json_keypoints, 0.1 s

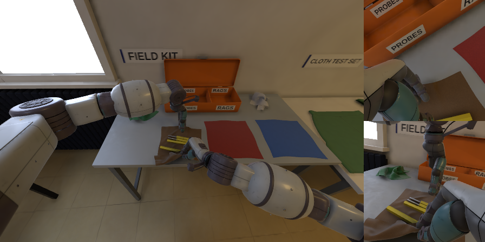R 543 -14 867, 18 44 -88, 98 1 20, 0, tips 20 48 154, 31 63 155, 6 63 154. L 713 -4 873, -45 -6 -89, -89 2 45, 27, tips 21 -35 154, 30 -81 155, 6 -85 156. Base. Head 0 45. Camera 197 0 1446, 71 0 -71, 0 -100 0
{"right": {"points": [521.8, -67.8, 972.6, 533.6, -14.5, 865.3, 553.1, -14.4, 869.3], "thumb": [19.9, 47.8, 154.2], "index": [30.7, 63.4, 155.2], "middle": [6.3, 62.6, 153.9]}, "left": {"points": [766.5, 2.2, 980.6, 691.8, -4.1, 884.0, 733.9, -4.8, 862.9], "thumb": [21.2, -35.4, 153.6], "index": [29.8, -80.8, 154.6], "middle": [5.9, -85.0, 155.6]}, "base": [0.0, 0.0, 0.000], "head": [0.001, 0.786]}

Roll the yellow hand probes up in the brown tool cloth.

{"right": {"points": [521.3, -67.3, 972.7, 533.0, -14.2, 865.3, 552.6, -14.0, 869.3], "thumb": [22.6, 66.2, 148.1], "index": [29.2, 50.4, 150.6], "middle": [6.5, 58.5, 151.8]}, "left": {"points": [730.9, 27.9, 995.5, 665.3, 27.3, 891.9, 712.5, 24.5, 874.3], "thumb": [21.2, -31.7, 153.6], "index": [29.8, -84.0, 154.6], "middle": [5.9, -84.3, 154.5]}, "base": [-0.1, 0.0, 0.000]}
